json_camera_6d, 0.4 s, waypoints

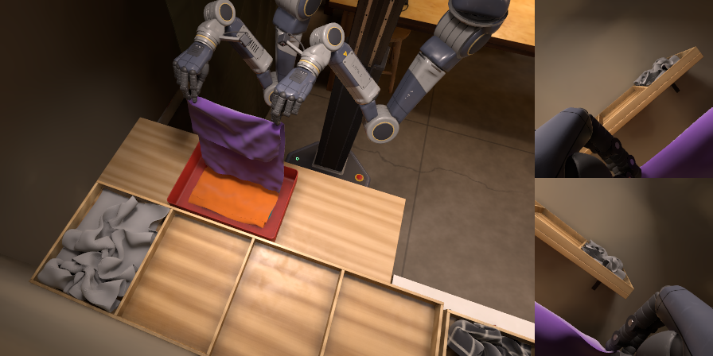R -207 -223 894, -23 82 52, -37 42 -83, 0, tips 16 37 124, 24 47 125, 6 46 124, -10 43 56, -22 42 51. L 23 -154 846, -29 79 54, 47 -37 80, 0, tips 15 -40 124, 23 -43 123, 6 -49 125, -10 -43 56, -22 -41 51. Base. Camera 1092, -1 -46 -89
{"right": {"position": [-0.207, -0.223, 0.894], "rotation": [0.899, 0.388, -0.204, -0.370, 0.421, -0.828], "gripper": 0.000, "thumb": [0.016, 0.037, 0.124], "index": [0.024, 0.047, 0.125], "middle": [0.006, 0.046, 0.124], "ring": [-0.010, 0.043, 0.056], "little": [-0.022, 0.042, 0.051]}, "left": {"position": [0.023, -0.154, 0.846], "rotation": [-0.830, -0.491, 0.267, 0.475, -0.367, 0.800], "gripper": 0.000, "thumb": [0.015, -0.040, 0.124], "index": [0.023, -0.043, 0.123], "middle": [0.006, -0.049, 0.125], "ring": [-0.010, -0.043, 0.056], "little": [-0.022, -0.041, 0.051]}, "base": [0.000, 0.000, 0.000]}

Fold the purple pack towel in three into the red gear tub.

{"right": {"position": [-0.207, -0.223, 0.894], "rotation": [0.898, 0.388, -0.205, -0.370, 0.421, -0.828], "gripper": 0.000, "thumb": [0.021, 0.080, 0.099], "index": [0.015, 0.026, 0.114], "middle": [0.004, 0.029, 0.112], "ring": [-0.010, 0.043, 0.056], "little": [-0.021, 0.041, 0.051]}, "left": {"position": [0.023, -0.154, 0.846], "rotation": [-0.829, -0.491, 0.267, 0.474, -0.366, 0.801], "gripper": 0.000, "thumb": [0.021, -0.080, 0.099], "index": [0.016, -0.027, 0.114], "middle": [0.003, -0.028, 0.111], "ring": [-0.010, -0.043, 0.056], "little": [-0.021, -0.041, 0.052]}, "base": [0.000, 0.000, 0.000]}
